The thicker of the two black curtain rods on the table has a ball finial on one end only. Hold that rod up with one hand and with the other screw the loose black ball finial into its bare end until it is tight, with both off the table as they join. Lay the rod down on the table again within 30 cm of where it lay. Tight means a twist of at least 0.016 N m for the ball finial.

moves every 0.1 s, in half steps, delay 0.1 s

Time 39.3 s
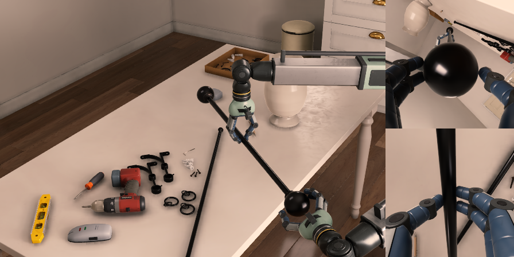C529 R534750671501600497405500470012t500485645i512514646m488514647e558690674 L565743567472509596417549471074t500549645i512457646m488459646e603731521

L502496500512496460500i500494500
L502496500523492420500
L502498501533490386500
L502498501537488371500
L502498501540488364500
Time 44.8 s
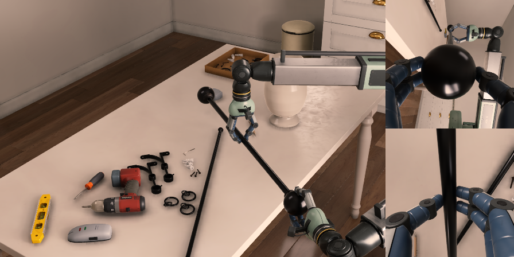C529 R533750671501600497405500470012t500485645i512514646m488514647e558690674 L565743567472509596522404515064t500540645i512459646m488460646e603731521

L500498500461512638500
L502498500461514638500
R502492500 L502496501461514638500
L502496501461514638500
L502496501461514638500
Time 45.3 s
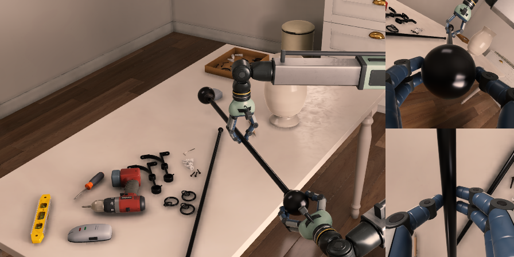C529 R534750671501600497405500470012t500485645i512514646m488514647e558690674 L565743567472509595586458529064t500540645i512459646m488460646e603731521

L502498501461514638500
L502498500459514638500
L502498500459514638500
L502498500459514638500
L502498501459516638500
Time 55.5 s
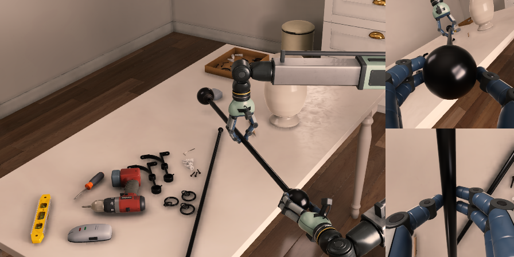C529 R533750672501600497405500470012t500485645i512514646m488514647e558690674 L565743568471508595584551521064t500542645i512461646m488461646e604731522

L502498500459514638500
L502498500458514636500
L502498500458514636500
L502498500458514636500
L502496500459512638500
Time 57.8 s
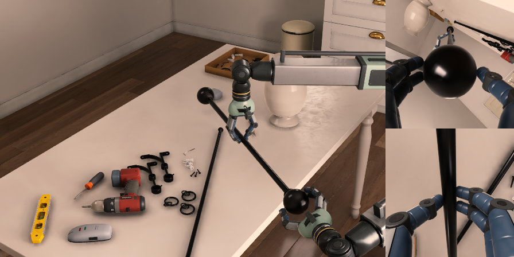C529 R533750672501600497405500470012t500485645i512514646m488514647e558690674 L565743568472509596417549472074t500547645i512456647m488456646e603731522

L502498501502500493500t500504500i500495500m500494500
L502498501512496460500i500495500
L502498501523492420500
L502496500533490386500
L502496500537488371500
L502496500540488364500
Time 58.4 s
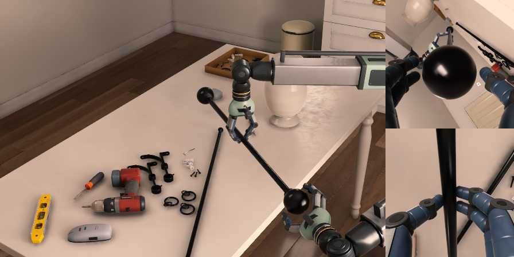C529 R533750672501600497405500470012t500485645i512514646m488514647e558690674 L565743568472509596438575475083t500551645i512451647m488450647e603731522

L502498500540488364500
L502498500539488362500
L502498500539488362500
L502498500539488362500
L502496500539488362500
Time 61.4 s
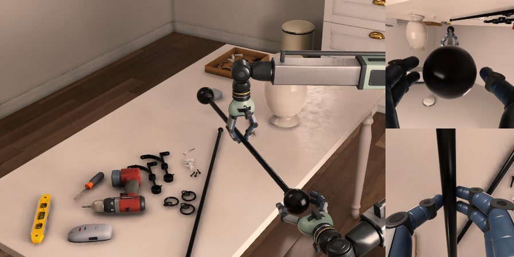C529 R533750672501600497405500470012t500485645i512514646m488514647e558690674 L565743568472509596404504472083t500551645i512451647m488450647e603731522

hold
Lt500492500i500506500m500506500
Lt500486500i500512500m500512500
Li500512500m500512500
Li500505500m500505500
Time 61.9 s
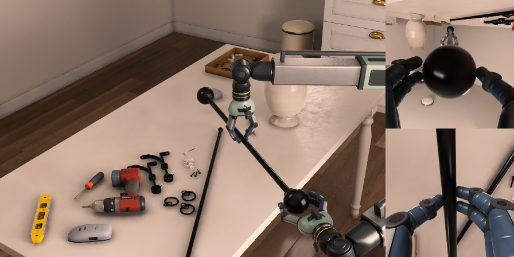C529 R533750672501600497405500470012t500485645i512514646m488514647e558690674 L565743568472509596404505471068t500542645i512457647m488457647e603731522

Lt500496500i500504500m500504500
Lt500483497i500513498m500513498
Lt500471493i500523496m500522496
Lt500467491i500526495m500525495
L502498500498502507500t500466490i500527495m500527495
L502498500488504540500
L502498500477508580500t500467491i500528495
L502498500467510614500
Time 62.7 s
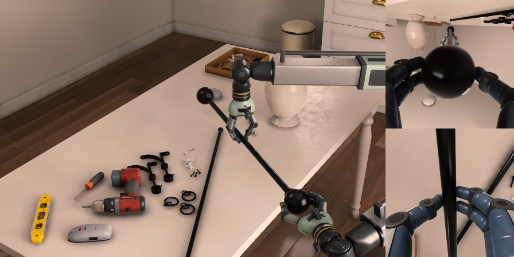C529 R533750672501600497405500470012t500485645i512514646m488514647e558690674 L565743568472509596404495472064t500540645i512459646m488459646e603731522

L502498500463512629500
L502498500460512636500
L502496500461512638500
L502496501461514638500
L502496501461514638500
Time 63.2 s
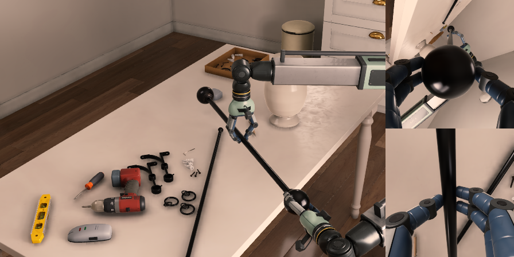C529 R533750672501600497405500470012t500485645i512514646m488514647e558690674 L565743568472509596436425488064t500540645i512459646m488459646e603731522

L502498500461514638500
L502498500461512638500
L502498500461512638500
Rt500526487i500476488 L502498500461512638500
L502496500461512638500
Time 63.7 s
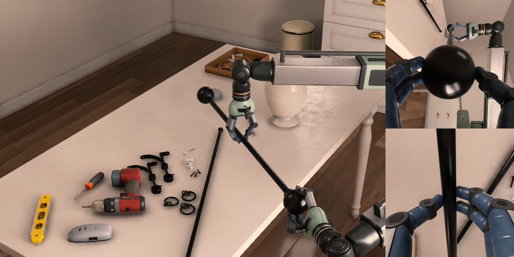C529 R533750672501600497405500470012t500485645i512514646m488514647e558690674 L565743568472509596522404515064t500540645i512459646m488459646e603731522

L502496500461512640500
L502496500461514640500
L502498501461514638500
L502498501461514638500
L502498501461514638500
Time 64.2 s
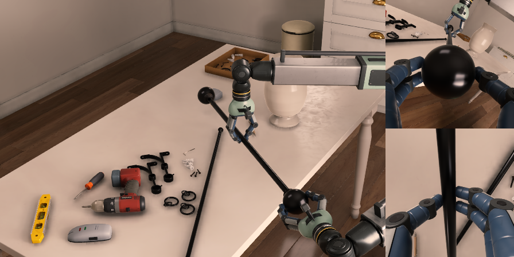C529 R533750672501600497405500470012t500484645i512514646m488513646e558690674 L565743568472509596590467530064t500540645i512459646m488459646e603731522

L502498500461514638500
L502498500459514638500
L502498500459514638500
L502498500459514638500
Rt500528486i500477488m500477489 L502496500459514638500
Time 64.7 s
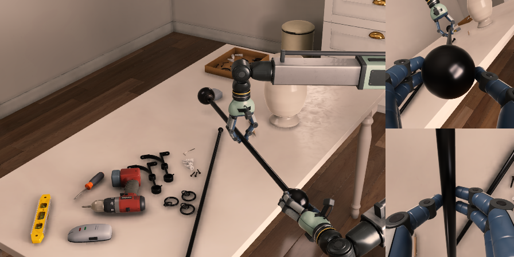C529 R533750672501600497405500470012t500484645i512514646m488513646e558690674 L565743568471508595579559518064t500540645i512459646m488459646e603731522

L502496500458514636500
L500496500458514636500
L500498500458514636500
L502498501459512638500
L502498501459512638500
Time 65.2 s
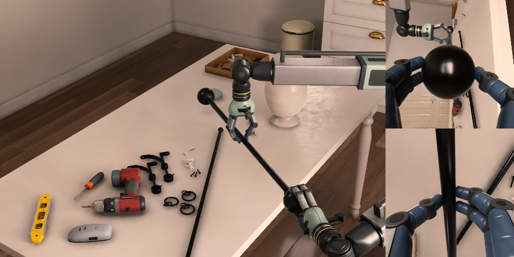C529 R533750672501600497405500470012t500484646i512514646m488513646e558690674 L565743568472508596499600491064t500540645i512459646m488459646e603731522

L502498501459512638500
L502498500461512632500
L502496500471508596500
L502496500483504556500
hold
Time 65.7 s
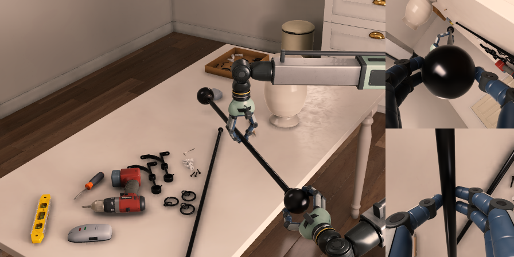C529 R533750672501600497405500470012t500484646i512514646m488513646e558690674 L565743568472508596423558473064t500540645i512459646m488459646e603731522

hold
L502498500499500502500
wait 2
Lt500475495i500521497m500521497
Lt500491499i500507500m500507500
Lt500501500i500499500m500499500
Lt500503500i500497500m500497500
Lt500504500i500495500m500495500
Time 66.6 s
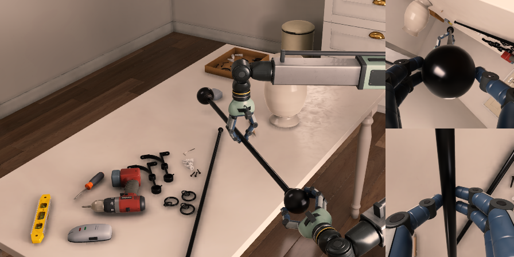C529 R533750672501600497405500470012t500484646i512514646m488513646e558690674 L565743568472509596417548472068t500542645i512457647m488457646e603731522

Lt500503500
Lt500504500i500498500m500498500
Lt500502500
L500496500502500493500t500506500i500496500m500496500
L500496500511496462500
L502496501522494424500
Rt500528484i500478488 L502498501531490395500
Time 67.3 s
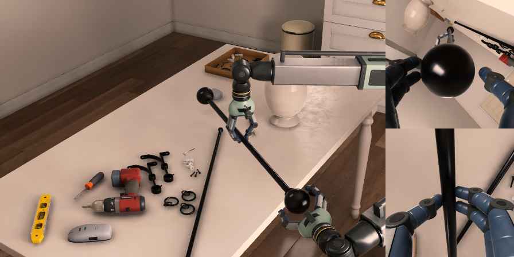C529 R533750672501600497405500470012t500484646i512514646m488513646e558690674 L565743568472509596423557472082t500550645i512451647m488451647e603731522

L502498501536490380500
L502498500536488375500
L502498500536488373500
L502498500537488371500
L502496500537488371500
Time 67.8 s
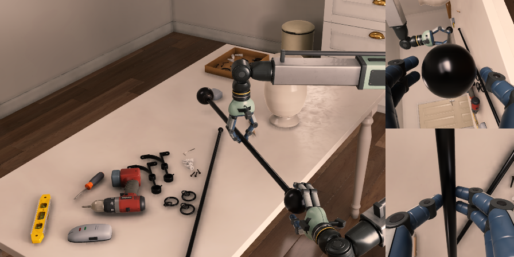C529 R533750672501600497405500470012t500484645i512514646m488514646e558690674 L565743568472509596499600491083t500551645i512450647m488450647e603731522

L502496500537488371500
L502496500538488373500
L502498500538488373500
L502498500536490380500
L502498500527492411500
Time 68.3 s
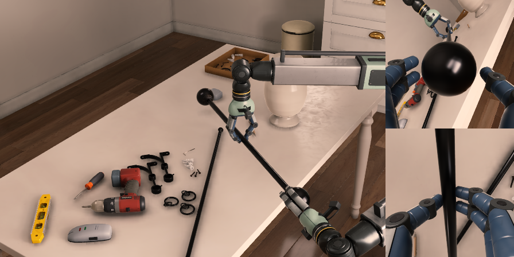C529 R533750672501600497405500470012t500484645i512514646m488514647e558690674 L565743568472509596569571514083t500551645i512450647m488450647e603731522

L502498500515496447500
hold
hold
hold
hold
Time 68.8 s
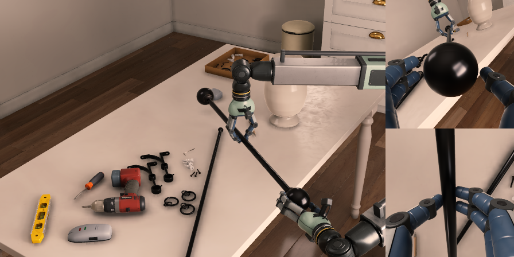C529 R533750672501600497405500470012t500484645i512514646m488514646e558690674 L565743568472509596587544521083t500551645i512450647m488450647e603731522

Lt500492500i500506500m500506500
Lt500486500i500512500m500512500
Li500512500m500512500
Lt500503500i500499500m500500501
Lt500497500i500504500m500503500
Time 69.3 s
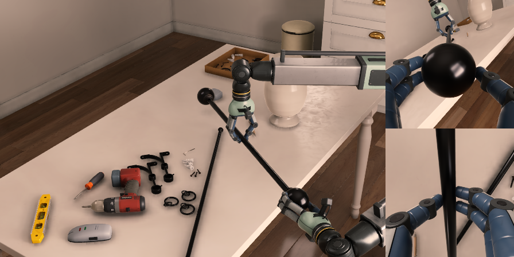C529 R533750672501600497405500470012t500484645i512514646m488514646e558690674 L565743568472509596587544521067t500542645i512457647m488459647e603731522

Lt500483498i500514499m500513499
Lt500467492i500527495m500527495
Lt500469492i500526495
L502496501499500504500t500467491i500529494m500527494
L502496500491502529500m500527494
L502496500484506558500
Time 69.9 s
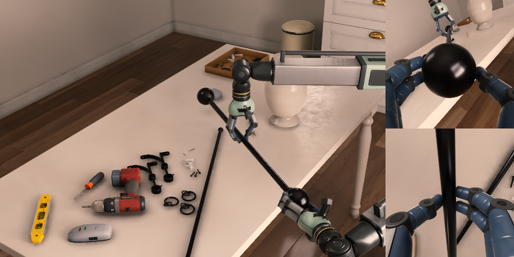C529 R533750672501600497405500470012t500484645i512514646m488514646e558690674 L565743568472509596586547521064t500541645i512459647m488460647e603731522

L502498500477508580500
L502498500475508589500
L502498500475508589500
L502496500477506580500
L502496500480506567500
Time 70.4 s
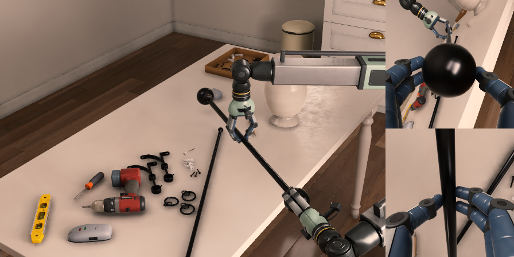C529 R533750672501600497405500470012t500484645i512514646m488514646e558690674 L565743568472508596553585508064t500541645i512459647m488460647e603731522

L502496500485504553500
L502498500489504540500
L502498500491502531500
Rt500529484i500478489m500478490 L502498500494502524500
L502498500495502520500
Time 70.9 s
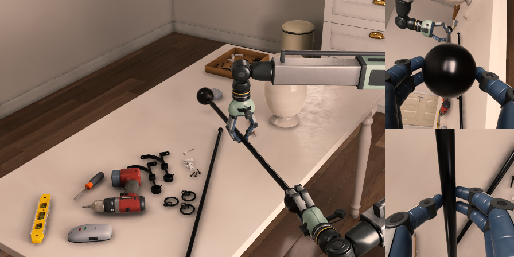C529 R533750672501600497405500470012t500484645i512514646m488514646e558690674 L565743568472509596523597498064t500541645i512459647m488460647e603731522

L502496500496502517500
L502496500496502516500
L502496500496502516500
L502498500496502516500
L502498500496502516500
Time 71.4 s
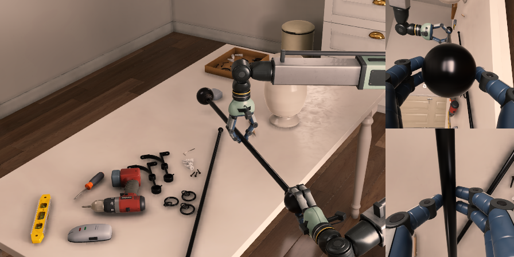C529 R533750672501600497405500470012t500484645i512514646m488514647e558690674 L565743568472509596510599494064t500541645i512459647m488460647e603731522

L502498500496502516500
L502496500496502516500
L502496500496500517500
L502496500496500516500
L502498500496502516500
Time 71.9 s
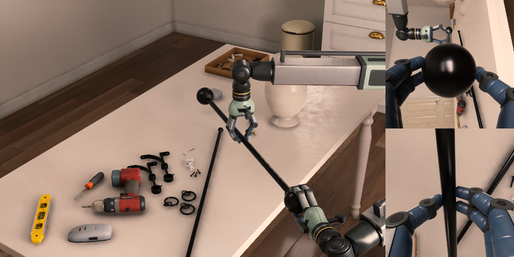C529 R533750672501600497405500470012t500484645i512514646m488514647e558690674 L565743568472509596501600491064t500541645i512459647m488460647e603731522

L502498500496502516500
L502498500496502516500
L502498500498502515500
L502496500496502516500
L502496500496502516500
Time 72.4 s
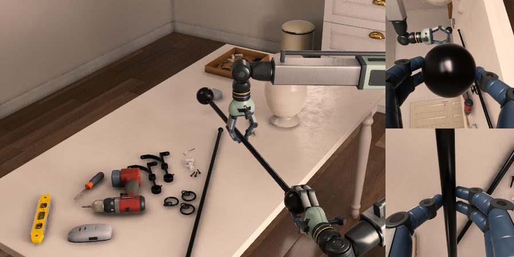C529 R533750672501600497405500470012t500484645i512514646m488514647e558690674 L565743568472509596489599488064t500541645i512459647m488460647e603731522

L502496500496502517500
L502498500496502517500
L502498500498502517500
L502498500498502515500
L502496500498500515500
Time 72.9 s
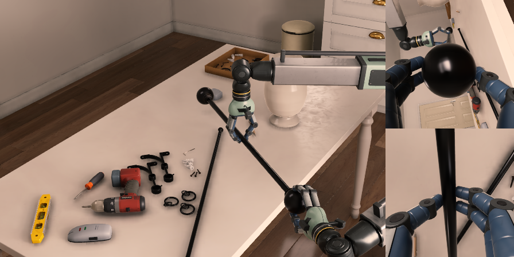C529 R533750672501600497405500470012t500484645i512514646m488514647e558690674 L565743568472509596480597485064t500541645i512459647m488461647e603731522

L502496500497500511500
hold
hold
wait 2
Ri500479490 L502498500499502504500
L502498500499502511500
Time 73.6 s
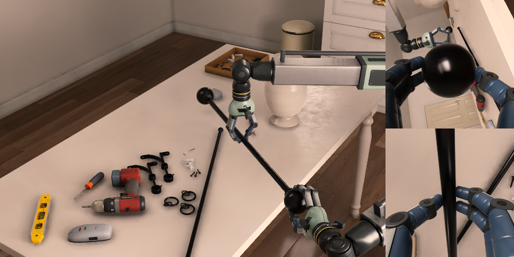C529 R533750672501600497405500470012t500484645i512514646m488514647e558690674 L565743568472509596474595483064t500541645i512459647m488461647e603731522

L502498500497502513500
L502498500498502515500
L502496500496502516500
L502498500501500498500
hold
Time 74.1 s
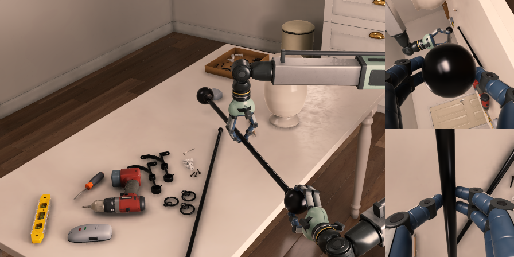C529 R533750672501600497405500470012t500484645i512514646m488514647e558690674 L565743568472509596467593482064t500541645i512459647m488461647e603731522

hold
hold
hold
L502496500499500504500
L502496500498502509500
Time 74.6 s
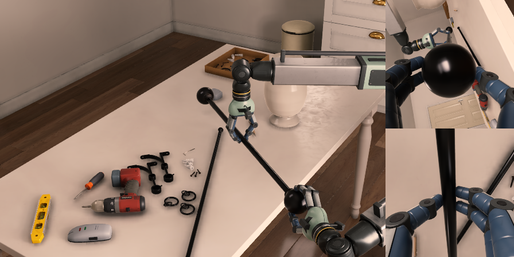C529 R533750672501600497405500470012t500484645i512514646m488514647e558690674 L565743568472509596470594482064t500541645i512459647m488461647e603731522

L502496500497502513500
L502496500496502516500
L502498500500500500500
hold
hold
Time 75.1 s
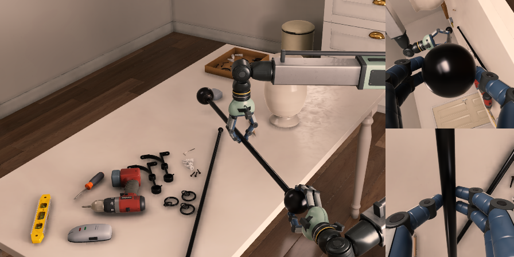C529 R533750672501600496405499470012t500484645i512514646m488514647e558690674 L565743568472509596466592481064t500541645i512459647m488461647e603731522

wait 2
Lt500470492i500526495m500524495
Lt500486498i500512499m500511499
Lt500501500i500499500m500499500
Lt500503500i500497500m500497500
Lt500504500i500496500m500496500
Lt500505500i500494500m500494500
Lt500505500i500496500
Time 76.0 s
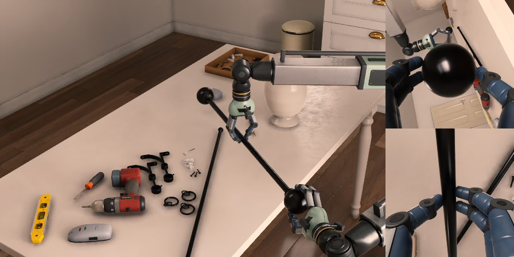C529 R533750672501600497405500470012t500484645i512514646m488514647e558690674 L565743568472509596467593482072t500545645i512455647m488456647e603731522

Lt500503500i500499500m500497500
Lt500503500i500499500m500497500
Rt500529483 L503496495t500509500i500491500m500490500
L505496486m500491500
R501492504 L511494470
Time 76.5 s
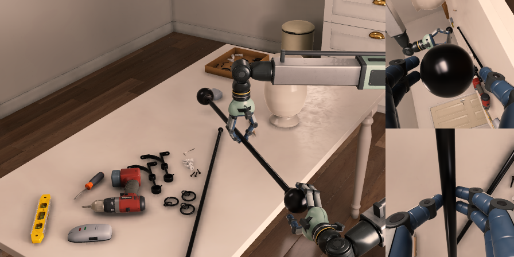C529 R533750672501600497405500470012t500484645i512514646m488514647e558690674 L565743567472509596467593482090t500554645i512447647m488447647e603731522

R498492509 L515492455
R496494517500504502500 L519490444
R495498522500506502500 L520490439
R494502526502510501500 L519492444
R494506526503514503500 L516494457
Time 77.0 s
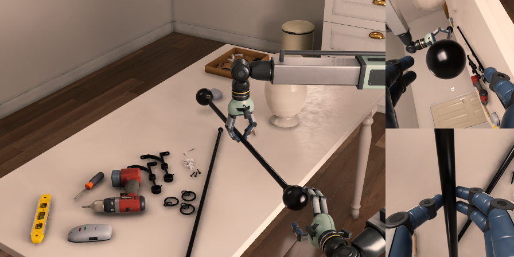C529 R532751675500600497404499473012t500485645i512514646m488514647e558691677 L568742557472509596467593482095t500557645i512444647m488445647e605730513

R494508524503518503500 L509494471
R495510522503520505500
R495510520503520505500 L502496493
R495510520503522505500
R495510520503522505500
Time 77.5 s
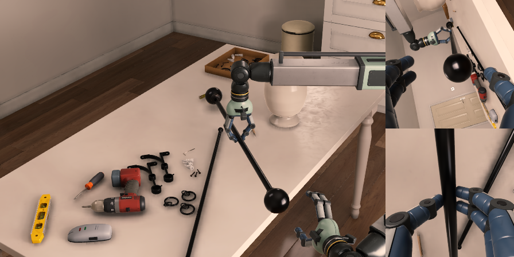C529 R531754679498600499401497483012t500485645i512514646m488514647e558693679 L569741554472509596467593482095t500557645i512444647m488445647e606730510

R495510520503522505500
R497510519503520505500
R496510517503520505500
R496510517503520505500
R496510517503520505500
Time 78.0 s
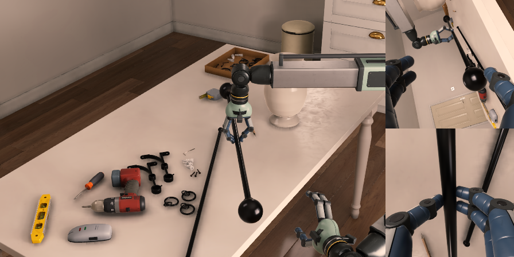C529 R530758683494600501400494498012t500485645i512514646m488514647e558696681 L569741554472509596467593482095t500557645i512444647m488445647e606730510

R496512517503520505500
R496514516503518503500
R497518513503516503500
R497522511502512501500
R500524508502508501500
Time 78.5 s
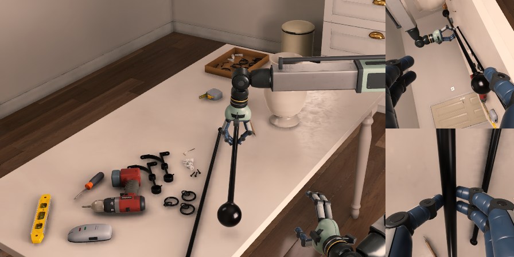C529 R528763686492600505401491511012t500485645i512514646m488514647e559701682 L569742554472509596467593482095t500557645i512444647m488445647e606730510

R501526504
R502522501
R502518500
R502510500
R502504500
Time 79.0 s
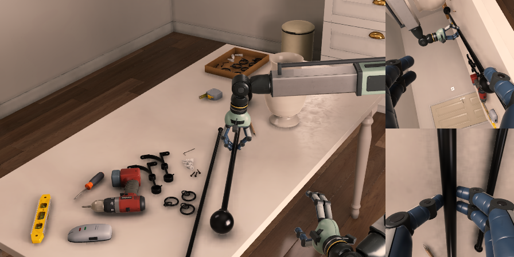C529 R528768687492600505401491513012t500485645i512514646m488514647e558706682 L569742554472509596467593482095t500557645i512444647m488445647e606730510

hold
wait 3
R500498500t500519491i500485494m500484494
Rt500505498i500496499m500496499
Rt500498500i500501500m500501500
Rt500497500i500504500m500503500
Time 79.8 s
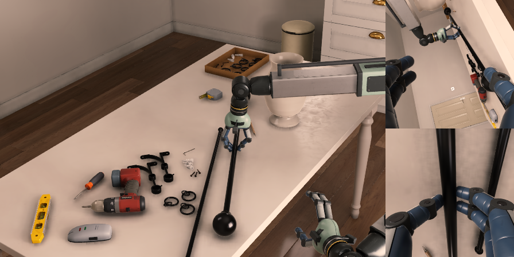C529 R528769687492600505401491512013t500484645i512515646m488515647e558706682 L569741554472509596467593482095t500557645i512444647m488445647e606730510

R502500500t500494500i500507500m500508500
Rt500492500i500509500m500510499
Rt500494500i500505500m500507499
Rm500503499
R500496502t500493500i500507500m500507500
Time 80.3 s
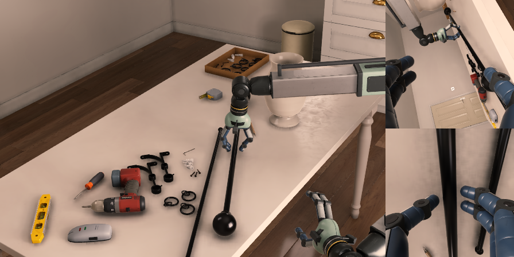C529 R528769687492600505401491512031t500475645i512523646m488524647e558707682 L569741554472509596467593482095t500557645i512444647m488445647e606730510

R502492501t500491500i500509500m500508500
R502486500
R502476500
R503464497
R503448497
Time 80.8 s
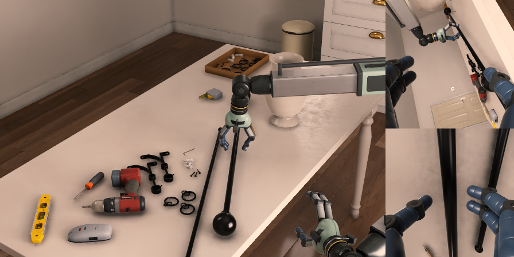C529 R529767687492600505401491512048t500467645i512532647m488532647e559704682 L569741554472509596467593482095t500557645i512444647m488445647e606730510

R505434497
R507420496
R509410496
R509406496
R507412496
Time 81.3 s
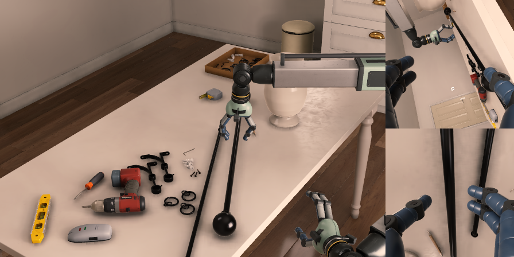C529 R530753686492600505401491512049t500466645i512532646m488532647e560692681 L569741554472509596467593482095t500557645i512444647m488445647e606730510

R505428497
R503448497
hold
R502484500
hold
